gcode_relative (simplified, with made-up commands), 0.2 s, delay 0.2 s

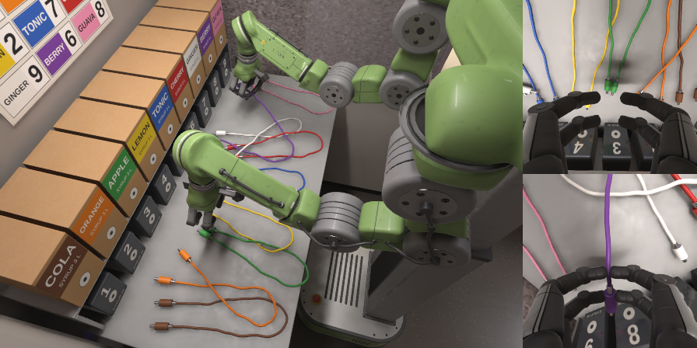R 535 -316 943, 8 -4 -100, 48 88 0, 0, tips 18 -9 129, 18 7 130, -18 14 129, -18 -13 129. L 480 180 998, 10 0 -99, 0 100 0, 24, tips 18 20 131, 18 -20 131, -18 -20 131, -18 20 131. Base. Camera 221 503 1721, 19 -53 -83, -96 -27 -4

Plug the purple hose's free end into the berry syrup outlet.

T1 G91 G1 X15.1 Y-8.2 Z35.7 A0.5 B0.1 C11.1 S0.0
T2 G91 G1 X0.0 Y0.0 Z0.0 A0.0 B0.0 C0.0 S24.0
